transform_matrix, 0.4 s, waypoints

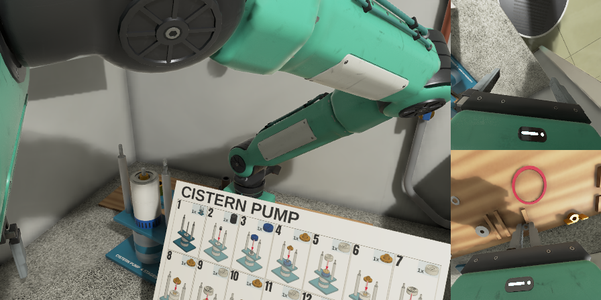R 437 -505 810, 0 0 -100, -81 -59 0, 14. L 347 3 942, 0 0 -100, 0 100 0, 110. Base. Camera -203 -198 1402, 83 -32 -46, -36 -93 0
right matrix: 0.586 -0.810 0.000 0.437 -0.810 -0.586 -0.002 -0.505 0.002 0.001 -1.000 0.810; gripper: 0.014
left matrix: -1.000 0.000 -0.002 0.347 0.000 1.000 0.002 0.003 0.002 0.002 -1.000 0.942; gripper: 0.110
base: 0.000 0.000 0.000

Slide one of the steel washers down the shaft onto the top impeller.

right matrix: 0.585 -0.811 0.002 0.441 -0.811 -0.585 -0.006 -0.476 0.006 0.002 -1.000 0.888; gripper: 0.000
left matrix: -1.000 0.000 -0.002 0.347 0.000 1.000 0.001 0.003 0.002 0.001 -1.000 0.942
